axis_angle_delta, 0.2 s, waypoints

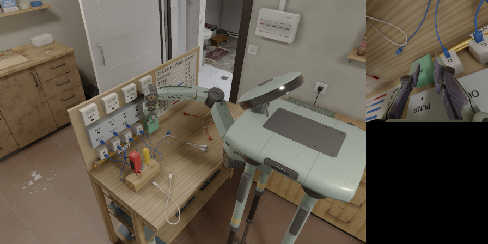R 779 38 986, 25 -17 -95, 56 83 0, 27. Base. Camera -125 860 1919, 49 -62 -62, -78 -63 1

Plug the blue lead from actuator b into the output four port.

position: -0.5 -4.3 -3.6; rotation: 0.04 0.06 -1.00 19.6
base: 0.0 0.0 0.0
